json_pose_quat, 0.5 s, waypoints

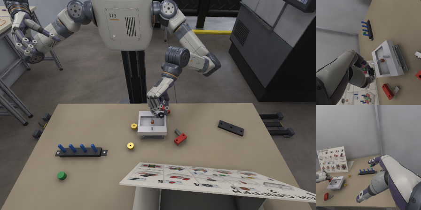R 426 -239 318, 26 74 -62, 96 -27 8, 96, tips 15 -12 123, 24 105 124, 6 106 125, -10 40 67, -22 39 60. L 584 178 119, 52 21 -83, -37 93 0, 11, tips 16 -29 124, 15 -65 125, 7 -45 63, -10 -43 56, -22 -42 51. Camera 980 152 607, -67 2 -74, 2 100 1
{"right": {"position": [0.426, -0.239, 0.318], "rotation": [0.236, -0.706, -0.557, -0.368], "gripper": 0.096, "thumb": [0.015, -0.012, 0.123], "index": [0.024, 0.105, 0.124], "middle": [0.006, 0.106, 0.125], "ring": [-0.010, 0.040, 0.067], "little": [-0.022, 0.039, 0.060]}, "left": {"position": [0.584, 0.178, 0.119], "rotation": [0.289, -0.181, 0.938, 0.058], "gripper": 0.011, "thumb": [0.016, -0.029, 0.124], "index": [0.015, -0.065, 0.125], "middle": [0.007, -0.045, 0.063], "ring": [-0.010, -0.043, 0.056], "little": [-0.022, -0.042, 0.051]}}

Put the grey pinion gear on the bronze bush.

{"right": {"index": [0.023, 0.106, 0.124], "ring": [-0.010, 0.040, 0.066], "little": [-0.021, 0.039, 0.059]}, "left": {"position": [0.577, 0.143, 0.101], "rotation": [0.288, -0.124, 0.949, 0.041], "gripper": 0.000, "thumb": [0.016, -0.038, 0.122], "index": [0.016, -0.057, 0.123], "ring": [-0.010, -0.042, 0.056], "little": [-0.021, -0.042, 0.051]}}
